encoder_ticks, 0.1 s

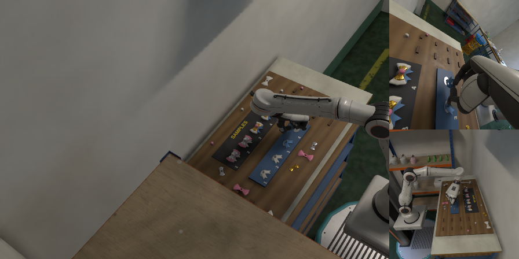R joints -13 20 84 -75 133 79, 542 6 906, -11 2 -99, -45 -89 3, 0, tips 24 51 154, 26 82 157, 9 64 89, -14 61 79, -31 59 72. Torso joints 318. Base. Camera 72 996 2332, 45 -42 -79, -78 -62 -12
1898,2273,3009,1193,3560,2948,0,24,51,154,26,82,157,9,64,89,-14,61,79,-31,59,72,318,0,0,2048

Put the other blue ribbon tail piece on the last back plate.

1930,2280,3013,1184,3610,2966,0,25,58,152,27,76,154,9,64,89,-14,62,79,-31,59,73,318,0,0,2048
